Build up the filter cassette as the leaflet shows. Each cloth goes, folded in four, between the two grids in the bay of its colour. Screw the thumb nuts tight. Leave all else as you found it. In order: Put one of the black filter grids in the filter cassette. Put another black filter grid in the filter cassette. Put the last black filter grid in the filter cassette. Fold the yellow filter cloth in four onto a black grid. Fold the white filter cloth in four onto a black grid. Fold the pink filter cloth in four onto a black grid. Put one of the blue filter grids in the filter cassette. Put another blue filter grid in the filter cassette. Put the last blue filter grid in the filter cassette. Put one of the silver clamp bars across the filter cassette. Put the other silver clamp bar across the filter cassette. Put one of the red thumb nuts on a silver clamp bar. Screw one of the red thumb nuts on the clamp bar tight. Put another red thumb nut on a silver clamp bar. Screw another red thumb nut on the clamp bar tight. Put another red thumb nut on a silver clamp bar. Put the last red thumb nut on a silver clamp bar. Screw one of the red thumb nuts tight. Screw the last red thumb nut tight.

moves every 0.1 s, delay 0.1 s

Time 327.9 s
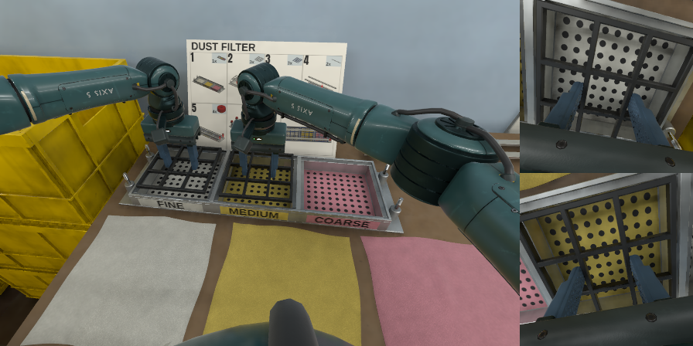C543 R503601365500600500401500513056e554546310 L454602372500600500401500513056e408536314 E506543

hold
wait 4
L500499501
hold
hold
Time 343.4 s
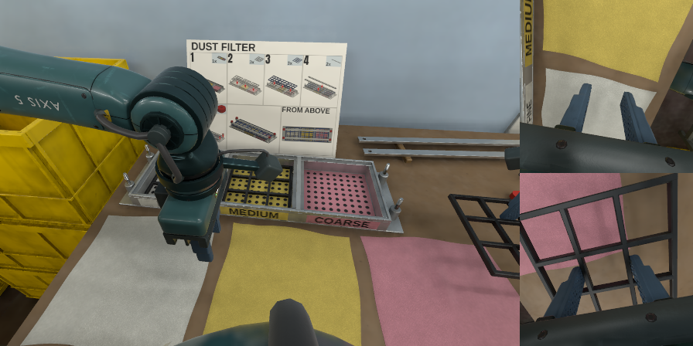C543 R607589316500600500514500599056e635541247 L483582307500600500489500401037e409519312 E506543

R470499523
R471500522
R470500523
R469500524
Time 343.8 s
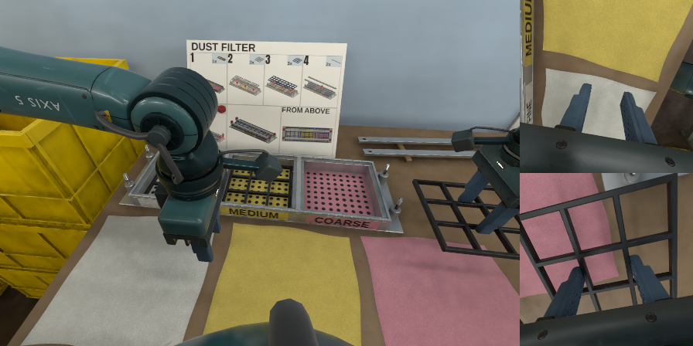C543 R595589326500600500514500599056e631542262 L483582307500600500489500401037e409519312 E506543

R469500524
R469500523
R469500523
R469500523
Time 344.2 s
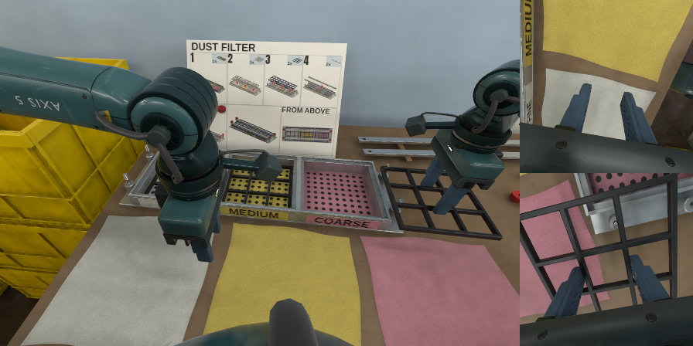C543 R582589336500600500514500599056e623544275 L483582307500600500489500401037e409519312 E506543

R469500523
R470500522
R471500522
R472500521
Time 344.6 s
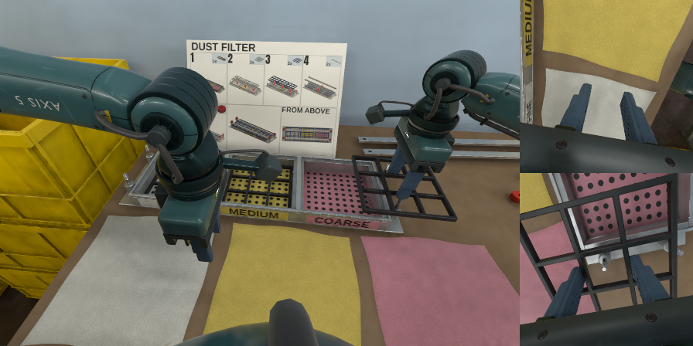C543 R569589346500600500514500599056e614545287 L483582307500600500489500401037e409519312 E506543

R473500519
R474501517
R476502516
R478509515
